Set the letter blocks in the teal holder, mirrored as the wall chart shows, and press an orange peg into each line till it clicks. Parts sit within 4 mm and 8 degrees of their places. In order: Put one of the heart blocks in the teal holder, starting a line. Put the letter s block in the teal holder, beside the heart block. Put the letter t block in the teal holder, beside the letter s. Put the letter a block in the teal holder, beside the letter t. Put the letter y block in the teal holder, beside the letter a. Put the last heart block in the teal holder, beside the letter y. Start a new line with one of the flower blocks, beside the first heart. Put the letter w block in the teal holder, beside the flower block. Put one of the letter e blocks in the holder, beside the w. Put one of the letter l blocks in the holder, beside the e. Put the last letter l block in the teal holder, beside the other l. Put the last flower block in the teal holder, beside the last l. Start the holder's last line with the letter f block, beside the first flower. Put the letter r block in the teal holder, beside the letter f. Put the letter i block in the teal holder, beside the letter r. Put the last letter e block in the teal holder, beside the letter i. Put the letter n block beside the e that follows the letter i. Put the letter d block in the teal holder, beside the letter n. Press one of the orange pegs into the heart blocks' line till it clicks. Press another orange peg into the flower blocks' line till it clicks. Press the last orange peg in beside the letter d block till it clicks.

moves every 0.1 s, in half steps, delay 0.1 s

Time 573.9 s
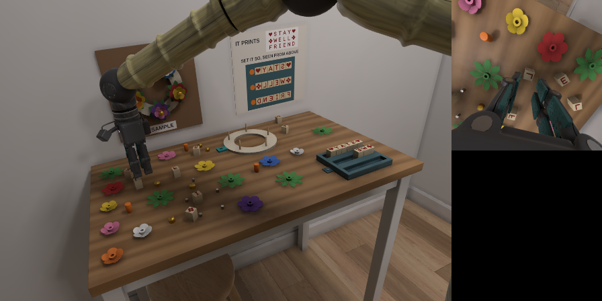C528 R430597423500600500453500588031e537495391

R499518498
R499526498
R500526500
R502522499
R500514500
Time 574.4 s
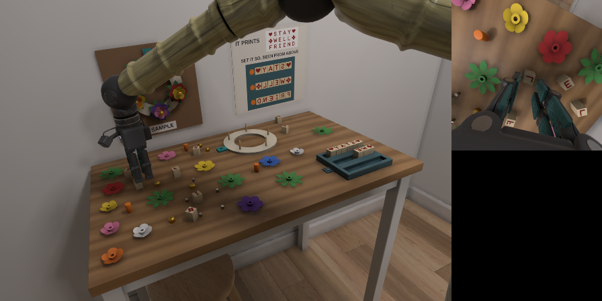C528 R430603422500600500453500588031e536498391

R499506498
hold
hold
hold
R500500500500500500480
hold
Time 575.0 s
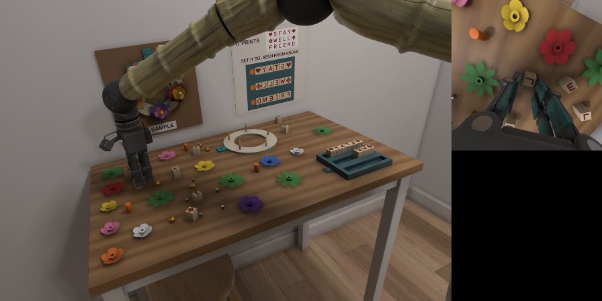C528 R430604422500600500453500588031e536499391

hold
hold
hold
hold
R500488500
R500468500
